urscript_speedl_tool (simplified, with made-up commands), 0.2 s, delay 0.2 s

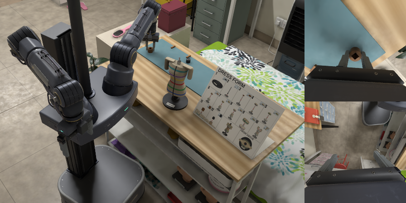R -232 887 745, 0 100 0, 55 0 83, 110. L 22 1286 1925, 0 100 0, -99 0 15, 35. Base. Camera 1320, 2 68 73, 100 -3 0

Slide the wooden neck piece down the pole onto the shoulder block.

right: speedl(in_tool([0.000, 0.000, 0.000, 0.00, 0.00, 0.00]), a=5)
right: rq_move(0)
left: speedl(in_tool([0.001, -0.003, -0.055, 0.00, 0.00, 0.00]), a=5)
left: rq_move(188)
set_base([0.000, 0.000, 0.00])
